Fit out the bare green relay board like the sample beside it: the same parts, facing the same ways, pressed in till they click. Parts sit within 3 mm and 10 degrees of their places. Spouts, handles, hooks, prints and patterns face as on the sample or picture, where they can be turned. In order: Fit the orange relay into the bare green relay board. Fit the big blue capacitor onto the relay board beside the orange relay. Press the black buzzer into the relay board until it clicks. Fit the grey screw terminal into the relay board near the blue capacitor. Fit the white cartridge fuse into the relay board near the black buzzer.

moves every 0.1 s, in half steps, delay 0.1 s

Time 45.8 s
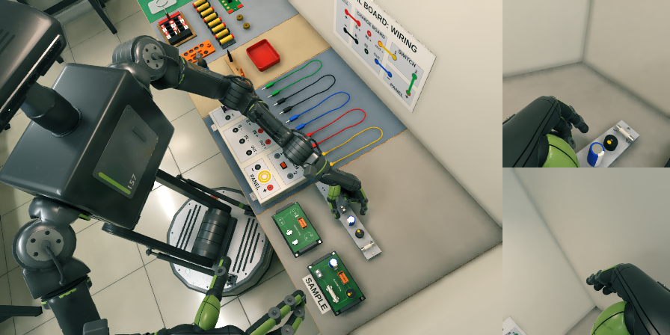C563 R480618261545538581589488457096t515488623i521606624m504606625r487607622l472604602e400668214 L522723315507571430400503492033t515486624i515420626m506456571r490460561l478461555e445698406

L505488504511534500500m500500502r500500502
L504486506513534499500r500500502l500500502
L505484504513534499500r500500502
L506484502512534498500r500500502
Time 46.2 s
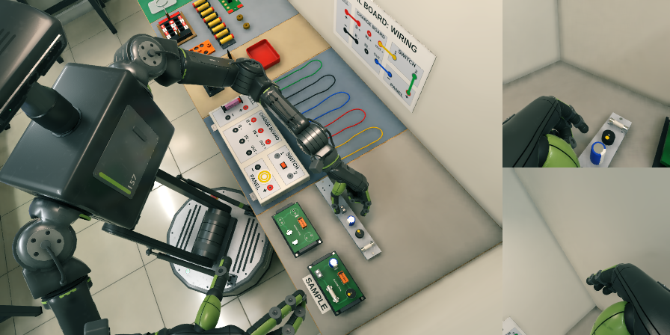C563 R480618261545539581589488457096t515488623i521606624m504606625r487607622l472604602e400668214 L523721315490577437402502518033t515486624i515420626m506456574r490460564l479461559e456688411

L506482500512534496500r500500502
L507480499512534496500
L506482496510534496500
L505482493510536496500
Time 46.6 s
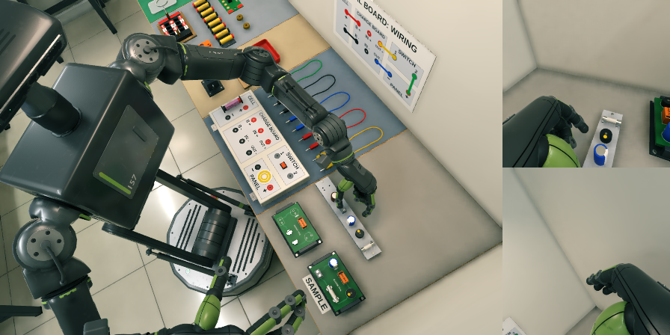C563 R480618261545539581589488457096t515488623i521606624m504606625r487607622l472604602e400668214 L524718315477583449409501542033t515486624i515420625m506456574r490460566l479461559e465678411

L506482492511536494500
L506484490511534494500
L506488490509534493500
L506492490510534491500
